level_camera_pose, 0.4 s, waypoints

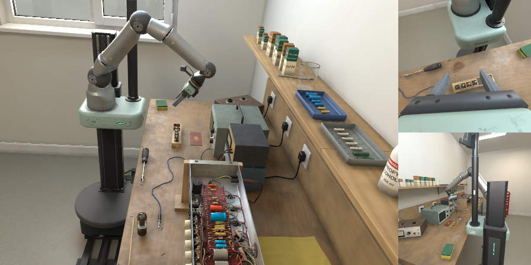R -55 672 1504, -61 79 9, 13 -1 99, 72. Base. Camera 906, 4 49 87, 100 -8 0
R486668626439579509513499599072 B500500500

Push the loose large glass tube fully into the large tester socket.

R480670601442578476462500593072
